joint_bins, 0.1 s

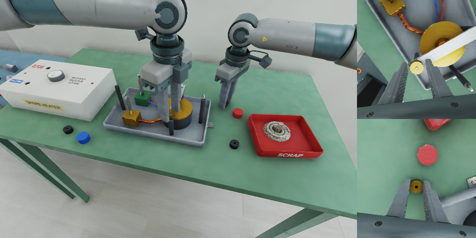R joints 96 45 -94 103 -86 89 -160, 604 -254 837, 0 0 -100, -61 79 0, 26. L joints 109 12 -94 107 108 -85 -41, 491 -39 926, 0 0 -100, 72 -69 0, 38. Torso joints 555. Camera 135 -12 1280, 67 -9 -73, -14 -99 0

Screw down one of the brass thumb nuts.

128 128 128 128 128 128 128 0 133 127 122 128 132 134 170 76 127
